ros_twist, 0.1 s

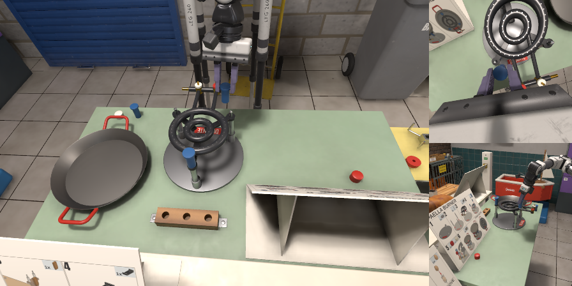R 648 -8 206, 28 -7 -96, -22 -98 1, 28. Base. Camera 1148 4 616, -61 -7 -79, -3 100 -7

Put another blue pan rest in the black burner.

twist: {linear: {x: 0.017, y: 0.043, z: -0.014}, angular: {x: 0.00, y: 0.00, z: 0.00}}
gripper: {position: 0.018}
cmd_vel: {linear: {x: 0.000, y: 0.000}, angular: {z: 0.00}}
